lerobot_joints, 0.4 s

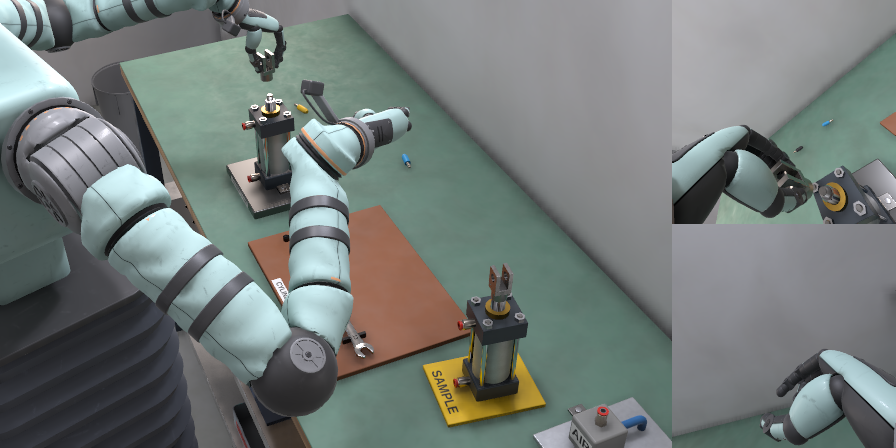R joints 13 60 -15 135 37 -56 136, 457 -208 373, 51 78 -36, 84 -54 2, 14, tips 13 20 104, 13 56 104, 5 37 61. L joints 45 42 -35 103 68 -101 77, 530 182 262, 0 0 -100, -100 5 0, 19, tips 13 -22 104, 17 -53 105, 4 -54 105. Torso joints 426. Base. Camera -271 -1055 1066, 47 62 -62, 78 -62 -3
{"right_j1.pos": 12.5, "right_j2.pos": 60.2, "right_j3.pos": -14.9, "right_j4.pos": 135.0, "right_j5.pos": 37.0, "right_j6.pos": -56.4, "right_j7.pos": 136.0, "right_grip.pos": 17, "right_thumb_x.pos": 13.0, "right_thumb_y.pos": 20.1, "right_thumb_z.pos": 103.6, "right_index_x.pos": 13.4, "right_index_y.pos": 55.7, "right_index_z.pos": 104.0, "right_middle_x.pos": 4.9, "right_middle_y.pos": 36.8, "right_middle_z.pos": 61.2, "left_j1.pos": 45.3, "left_j2.pos": 42.0, "left_j3.pos": -34.8, "left_j4.pos": 103.1, "left_j5.pos": 67.6, "left_j6.pos": -101.4, "left_j7.pos": 76.6, "left_grip.pos": 24, "left_thumb_x.pos": 12.7, "left_thumb_y.pos": -22.2, "left_thumb_z.pos": 104.5, "left_index_x.pos": 17.2, "left_index_y.pos": -53.4, "left_index_z.pos": 105.5, "left_middle_x.pos": 3.6, "left_middle_y.pos": -54.1, "left_middle_z.pos": 104.9, "t1.pos": 425.9, "forward.pos": 0.0, "left.pos": 0.0, "turn_left.pos": 0.0}

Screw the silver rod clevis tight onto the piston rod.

{"right_j1.pos": 20.0, "right_j2.pos": 46.8, "right_j3.pos": -29.1, "right_j4.pos": 127.0, "right_j5.pos": 27.6, "right_j6.pos": -52.8, "right_j7.pos": 130.8, "right_grip.pos": 26, "right_thumb_x.pos": 12.9, "right_thumb_y.pos": 16.5, "right_thumb_z.pos": 104.6, "right_index_x.pos": 12.4, "right_index_y.pos": 62.7, "right_index_z.pos": 105.0, "right_middle_x.pos": 4.9, "right_middle_y.pos": 36.8, "right_middle_z.pos": 62.6, "left_j1.pos": 46.0, "left_j2.pos": 39.6, "left_j3.pos": -36.3, "left_j4.pos": 102.9, "left_j5.pos": 65.7, "left_j6.pos": -108.7, "left_j7.pos": 89.1, "left_grip.pos": 5, "left_thumb_x.pos": 14.5, "left_thumb_y.pos": -39.4, "left_thumb_z.pos": 99.4, "left_index_x.pos": 16.8, "left_index_y.pos": -41.5, "left_index_z.pos": 101.5, "left_middle_x.pos": 3.3, "left_middle_y.pos": -49.3, "left_middle_z.pos": 102.9, "t1.pos": 425.8, "forward.pos": 0.0, "left.pos": -0.1, "turn_left.pos": 0.0}
